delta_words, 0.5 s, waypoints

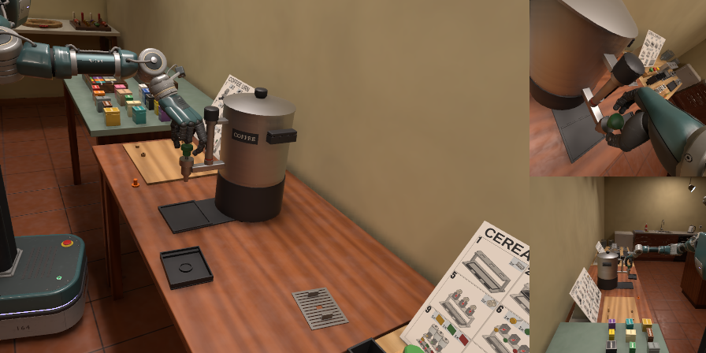R -156 431 988, 1 100 -1, 91 -1 -42, 46, tips 15 16 124, 24 77 125, 6 77 125, -10 40 63, -22 40 56. Base. Camera 656, 5 45 89, 99 -12 0

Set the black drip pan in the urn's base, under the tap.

R left 5 up 16 near 2 tipaway 0 close 1t500500500i500500500m500500500r500500502l501499504 B500500500
